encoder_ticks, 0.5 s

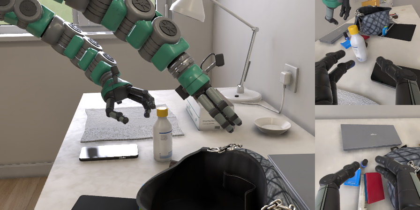R joints 34 18 -20 15 -24 12 142, 845 -499 134, 46 -54 -71, -57 -79 24, 32, tips 0 -25 145, 12 24 147, -12 24 147. L joints -49 22 27 13 57 21 -45, 713 -259 96, 8 -92 -38, -98 1 -22, 55, tips 0 28 146, 12 -54 147, -12 -35 147. Camera 408 -1041 390, 41 86 -30, 90 -44 -2
2433,2253,1825,2215,1769,2180,3667,32,0,-25,145,12,24,147,-12,24,147,1489,2301,2357,2199,2699,2291,1539,55,0,28,146,12,-54,147,-12,-35,147

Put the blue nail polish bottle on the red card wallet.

2425,2250,1829,2216,1776,2183,3657,32,0,-26,145,12,24,146,-12,24,147,1488,2301,2358,2199,2698,2291,1538,55,0,28,145,12,-54,147,-12,-35,147
